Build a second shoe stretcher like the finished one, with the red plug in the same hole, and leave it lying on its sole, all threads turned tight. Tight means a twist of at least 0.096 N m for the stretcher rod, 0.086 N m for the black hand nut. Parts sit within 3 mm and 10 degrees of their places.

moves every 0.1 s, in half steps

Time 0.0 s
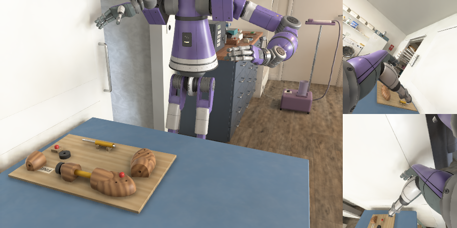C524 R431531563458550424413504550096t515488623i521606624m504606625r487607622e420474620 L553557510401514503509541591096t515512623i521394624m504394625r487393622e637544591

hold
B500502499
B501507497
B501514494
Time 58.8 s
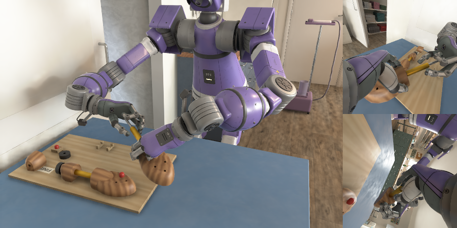C524 R469598437554532422580510559027t515526624i524567625m506568625r490540566e436581530 L482605420471574560586492551055t515489624i525420625m507417625r490457555e577573446

R500498500446466580500
R500498500446466580500
R500500500446466580500
R500500500446466580500
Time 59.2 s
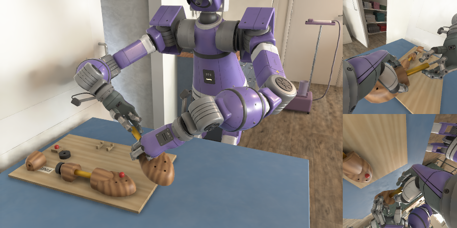C524 R469598437554533423537573557027t515526624i524567625m506568625r490540566e431574531 L482605420471574560586492551055t515489624i525420625m507417625r490457555e577573446

R501500502445466582500
R499500503445466582500
R498498501445466582500
R500498500444466580500
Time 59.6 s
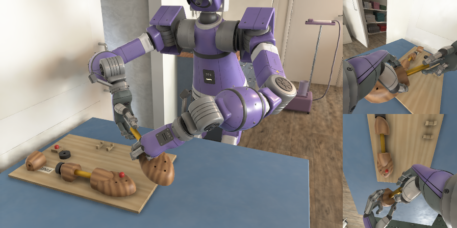C524 R469598437554533423472594520027t515526624i524567625m506568625r490540566e427571537 L482605420471574560586492551055t515489624i525420625m507417625r490457555e577573446

R500500500443466583500
R500500500445466582500
R500498500448470575500
R500500500468482546500
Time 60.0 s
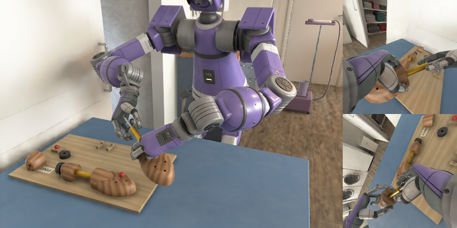C524 R470598437554533423426562475027t515526624i524567625m506568625r490540566e426573544 L482605420471574560586492551055t515489624i525420625m507417625r490457555e577573446

R500500500490494514500
hold
hold
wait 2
R500498500501502502500t500501500i500499500m500499500
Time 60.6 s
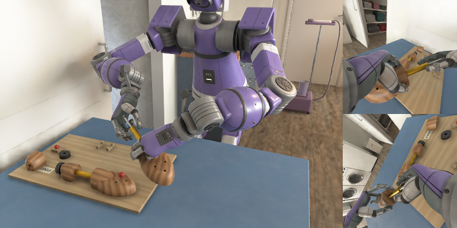C524 R470598437554533423425560473027t515526624i524567625m506568625r490540566e426574545 L482605420471574560586492551055t515489624i525420625m507417625r490457555e577573446

R499498498502502503500t500505499m500497499r500500499
R501498497504500502500t500502500m500497500r500501500
Rt500504500i500496500m500495500r500500501
R501500502500500500500m500496500r500500501
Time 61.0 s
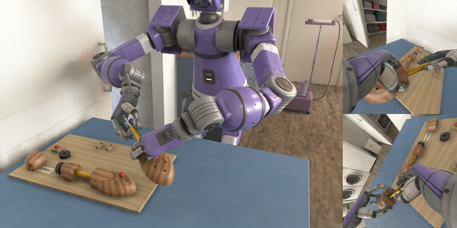C524 R470598437553535423424559475022t515529624i524566625m506565625r490541566e426573544 L482605420471574560585492551055t515489624i525420625m507417625r490457555e577573446

Rt500503500i500496500m500495500
Rt500504500i500496500m500495500
Ri500496500m500495500
Rt500499500i500496500m500495500
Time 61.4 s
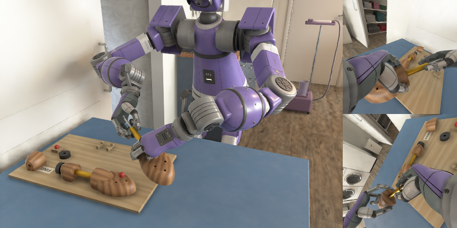C524 R470598437553535423424559474014t515531625i524560625m506560626r490540567e426574544 L482605420471574560585492551055t515489624i524420625m507417625r490457555e577573446

Ri500496501m500500499
Ri500496500m500501499
Ri500494500
Rt500506499i499497499m500497500r500500499
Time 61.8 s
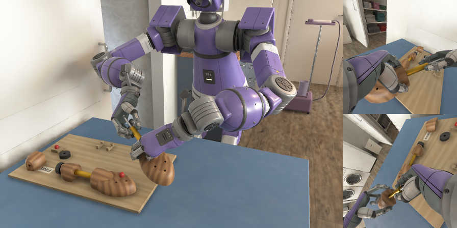C524 R469598437553535423424559474014t515529624i524556626m506560625r490540566e426574544 L482605420471574560586492551055t515489624i524420625m507417625r490457555e577573446

Rt501512497i499496498m500494498r500500497
hold
R500500500504502495500t501512497i499494498m500495498r500500497
R499500498524516466500t501514496i498493497m499494497r500500497
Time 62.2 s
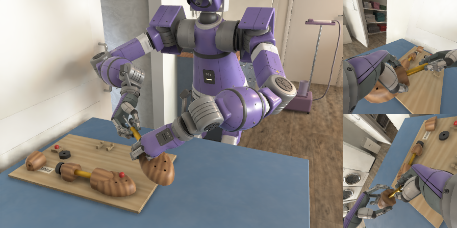C524 R470598437553535423426564478011t515532624i524556626m507558625r490540563e426573544 L482605420471574560586492551055t515489624i524420625m507417625r490457555e577573446

R499500498544530435500m499493497r500500497
R500500500553536422500t502515495i498493497m499492497r500500497
R500498500554536420500t503518494i499492497m500491496r500500497e507488465
R500498500555536418500t504520494i498491497
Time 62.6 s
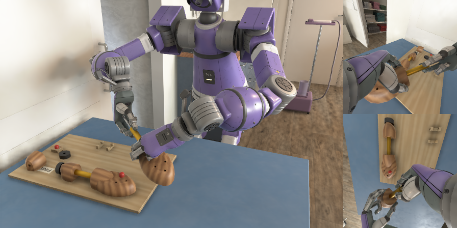C524 R469598437553535423475594525010t514532624i524556625m506558625r490540559e427571537 L482605420471574560585492551055t516489624i524420625m507418625r490457555e577573446

R500498500556536420500t504520493i498490496m500490495r500501497
R500500500555538418500
R500500500554538420500t503520493
R500500500554536420500r500501499
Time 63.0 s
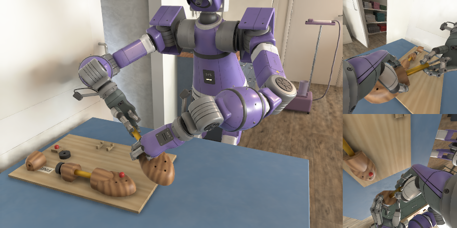C524 R470598437553535423541569560010t515532624i524556625m506558625r490541557e431573531 L482605420471574560585492551055t516489624i524419625m507418625r490457555e577573446

R500500500555536418500
R500500500554536420500
R500502500554538420500
R500502500554538420500
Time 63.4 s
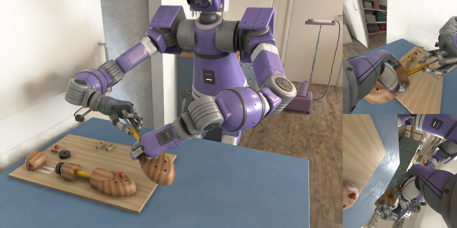C524 R470598437553535423582503558010t515532624i524556625m507558625r490542556e435579529 L482605420471574560585492551055t516489624i524419625m507418625r490457555e577573446

R500500500555538418500
R500500500553536422500
R500502500554538420500
R500502500554538420500
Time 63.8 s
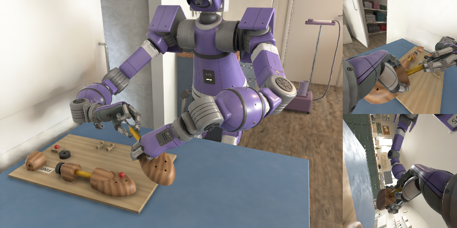C524 R470598437554535423573435521010t515532624i524556625m507558625r490542556e439589535 L482605420471574560585492552055t517489624i524419625m507418625r490457555e577573446

R500500500553538422500
R501500502555538421500
R501502502555538418500
R501502502554538420500
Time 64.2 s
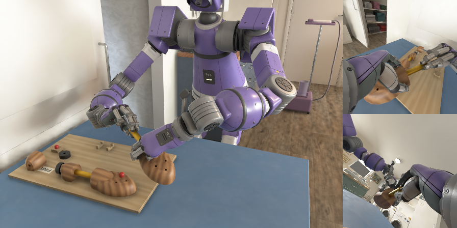C524 R469598437554535424521406472010t515532624i524556625m507558625r490542556e442599549 L482605420471574560585492552055t517489624i524419625m507418625r490457555e577573446

R503500501555540418500
R503500501555538421500
R501500502553536422500
R501500502554538420500
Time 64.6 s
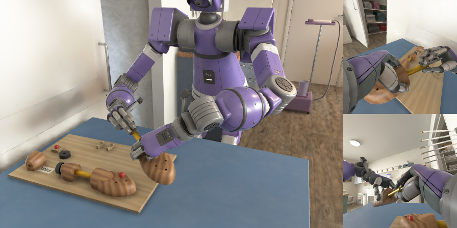C524 R469598437554535423457433439010t515532624i524556625m507558625r490542556e445603560 L482605420471574560585492551055t517489624i524419625m507418625r490457555e577573446

R500500500555538421500 Lt504444477
R502500499556538420500
R500502500555538421500e521514470
R500502500557538417500t504520493i498491497m499489495r500501500
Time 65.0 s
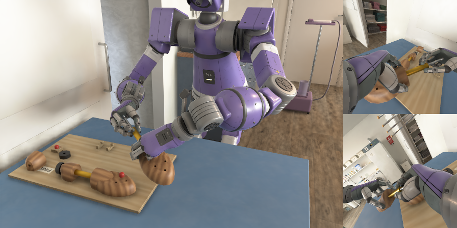C524 R470598437553534423417502444010t515532624i524556625m507558625r490542556e449606559 L482605420471574560585492551055t515489624i524420625m507418625r490457555e577573446

R499500498555536421500
R498500501556536423500e523502424
R498500501553534427500t503516495i498493498m499492497
R500500500534520456500t501505499i499498499m500497499
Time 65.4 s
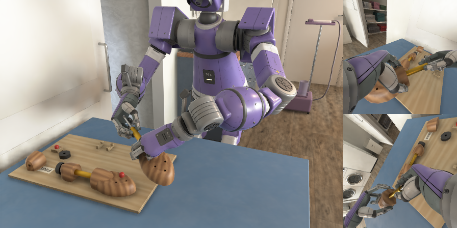C524 R470598437554534423426563477010t515532624i524556626m506558625r490543556e455607544 L482605420471574560585492551055t515489624i524420625m507418625r490457555e577573446

R500500500514508484500t500499500i500501500m500501500
Rt500499500m501501500
Rt500499500i500502500m500502500
Rt500498500i500502500m500502500
Rt500495500i500508500m500506500r500499501
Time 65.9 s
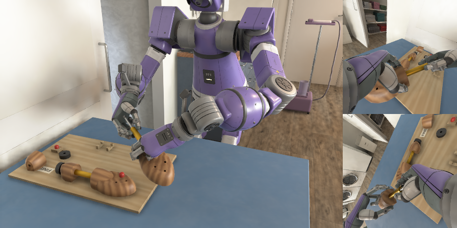C524 R470598437553535423427566480015t515530625i524559626m506560625r490543556e455606541 L482605420471574560585492551055t514489624i524420625m507418625r490457555e577573446

Rt500495500i500508500m500507500r500498505
Rt500498500m500505500r500497507
Rr500498506
R500500500496498505500i500502500m500502500r500500505
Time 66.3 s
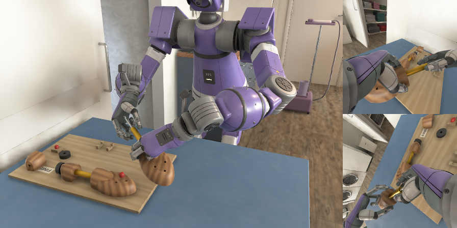C524 R470598437553536423427565480026t515526625i524566626m506567625r490540563e455606541 L482605420471574560585492551055t514489624i524420625m507418625r490457555e577573446

R500500500476484534500m500501500r500500503
R500502500456470565500m500501500e476504571
R499502503445464579500r500500501
R499498503444462580500
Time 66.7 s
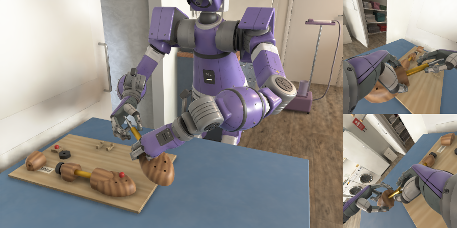C524 R469598436553535423415523452027t515526625i524568626m506568625r490540566e451607553 L482605420471574560586492551055t514489624i524420625m507418625r490457555e577573446

R501500502445464582500
R503500501443464583500 Lt508444477
R501500502443462583500
R499502503445462582500
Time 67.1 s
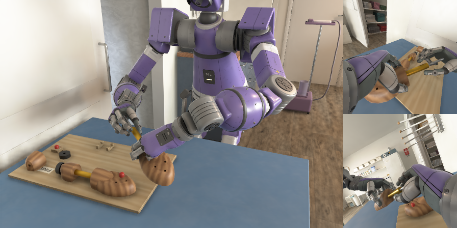C524 R470598436553536423440452436027t515526625i524568626m506568625r490540566e447604562 L482605420471574560585492551055t515489624i524420625m507418625r490457555e577573446

R500502500445462582500
R502500499445462579500e491490466
R501500502444460580500
R501500502445460582500
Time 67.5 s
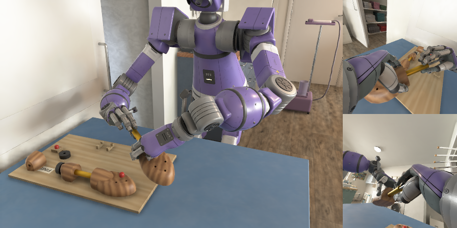C524 R469598436553536423501409459027t515526625i524568626m506568625r490540566e444602555 L482605420471574560585492551055t515489624i524420625m507418625r490457555e577573446

R500498500446462580500
R500498500445462582500
R503498501445460582500
R503496501445462579500
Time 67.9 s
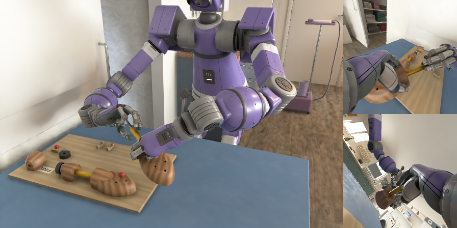C524 R469598437553535423562422507027t515526625i524568626m506568625r490540566e441594541 L482605420471574560585492551055t515489624i524420625m507418625r490457555e577573446

R500496500447462578500
R500498500448462582500
R500498500448464582500
R500498500445462582500
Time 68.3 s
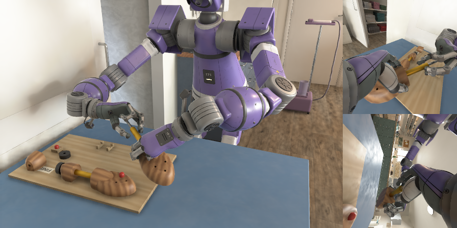C524 R469598436553535423585481549027t515526625i524568626m506568625r490540566e437583530 L482605420471574560586492551055t515489624i524420625m507418625r490457555e577573446

R501498502445462582500
R500498500446464580500
R500498500445464582500
R500500500446464580500
